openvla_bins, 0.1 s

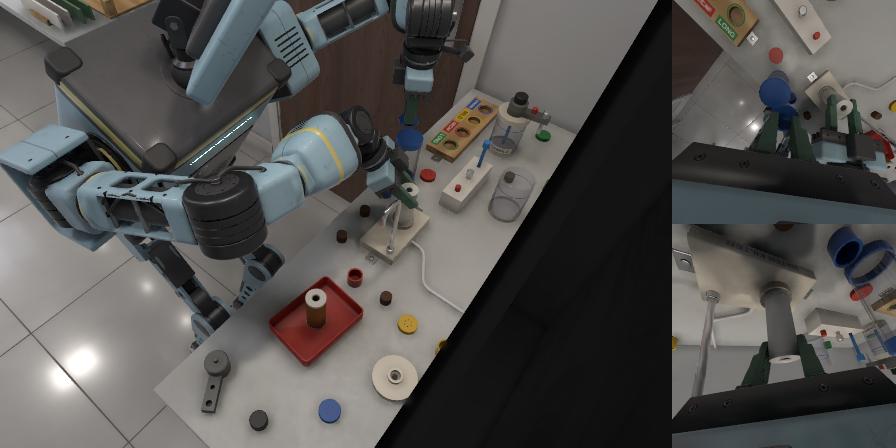R 153 -60 959, 63 52 58, 8 -78 62, 35. L 149 -223 953, -3 62 78, -8 78 -62, 17. Base. Camera 821, 2 -62 -78

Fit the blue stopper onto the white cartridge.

128 128 128 128 128 128 131 128 128 128 128 128 128 0 128 128 128
